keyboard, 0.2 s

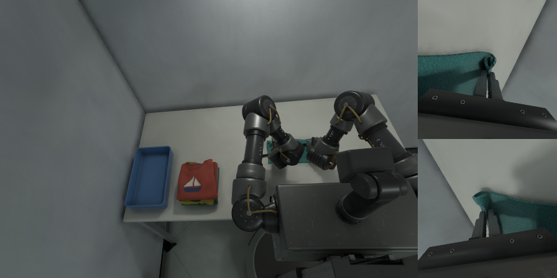R 367 1046 627, -8 62 78, -11 77 -62, 7. L 204 1046 640, 12 63 77, 1 -77 63, 6. Base. Camera 1074, -12 83 55, 99 14 0

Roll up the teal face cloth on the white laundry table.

R> d1 r1 s1 k1 e1 j3 L> s1 l1 x2
